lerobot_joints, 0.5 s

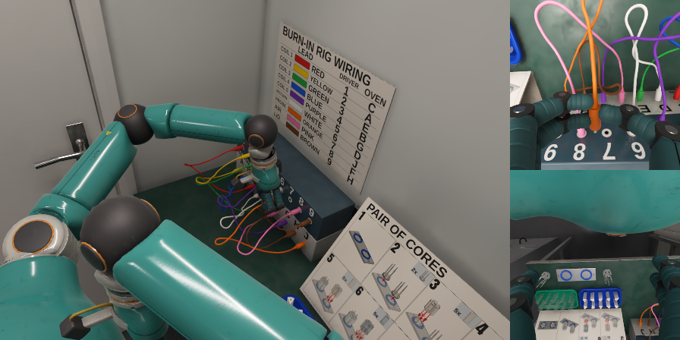R joints 156 56 -54 124 147 -98 26, 197 -63 326, 1 0 -100, 0 100 0, 126, tips 0 -75 146, 12 74 147, -12 74 147. L joints 123 71 -75 93 99 -91 -47, 578 214 166, 15 -2 -99, 12 99 -1, 4, tips 0 12 128, 12 -9 129, -12 -11 130. Torso joints 366. Base. Camera 169 -317 840, 43 63 -64, 85 -52 6
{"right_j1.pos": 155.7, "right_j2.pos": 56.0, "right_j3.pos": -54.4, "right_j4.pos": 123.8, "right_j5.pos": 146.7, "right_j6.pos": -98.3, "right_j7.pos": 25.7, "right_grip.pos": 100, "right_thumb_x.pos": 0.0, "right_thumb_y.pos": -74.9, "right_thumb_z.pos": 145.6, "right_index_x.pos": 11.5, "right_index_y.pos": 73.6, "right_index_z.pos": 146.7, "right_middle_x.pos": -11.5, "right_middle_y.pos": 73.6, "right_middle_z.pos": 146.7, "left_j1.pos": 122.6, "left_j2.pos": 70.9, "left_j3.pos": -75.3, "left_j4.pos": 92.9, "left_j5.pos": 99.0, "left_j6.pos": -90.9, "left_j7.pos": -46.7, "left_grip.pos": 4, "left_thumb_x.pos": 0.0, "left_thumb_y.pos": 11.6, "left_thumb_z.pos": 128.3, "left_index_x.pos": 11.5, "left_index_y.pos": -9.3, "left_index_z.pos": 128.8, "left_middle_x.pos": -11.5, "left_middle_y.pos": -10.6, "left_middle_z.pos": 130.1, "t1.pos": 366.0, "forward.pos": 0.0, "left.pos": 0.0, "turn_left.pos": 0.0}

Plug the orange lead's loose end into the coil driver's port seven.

{"right_j1.pos": 155.9, "right_j2.pos": 55.9, "right_j3.pos": -54.4, "right_j4.pos": 123.7, "right_j5.pos": 146.8, "right_j6.pos": -98.3, "right_j7.pos": 25.7, "right_grip.pos": 100, "right_thumb_x.pos": 0.0, "right_thumb_y.pos": -74.9, "right_thumb_z.pos": 145.6, "right_index_x.pos": 11.5, "right_index_y.pos": 73.6, "right_index_z.pos": 146.8, "right_middle_x.pos": -11.5, "right_middle_y.pos": 73.6, "right_middle_z.pos": 146.8, "left_j1.pos": 119.6, "left_j2.pos": 67.1, "left_j3.pos": -79.1, "left_j4.pos": 83.9, "left_j5.pos": 95.6, "left_j6.pos": -85.8, "left_j7.pos": -50.1, "left_grip.pos": 0, "left_thumb_x.pos": 0.0, "left_thumb_y.pos": -1.8, "left_thumb_z.pos": 119.6, "left_index_x.pos": 11.5, "left_index_y.pos": 0.5, "left_index_z.pos": 123.4, "left_middle_x.pos": -11.5, "left_middle_y.pos": 2.0, "left_middle_z.pos": 123.4, "t1.pos": 365.6, "forward.pos": 0.2, "left.pos": 0.0, "turn_left.pos": 0.0}
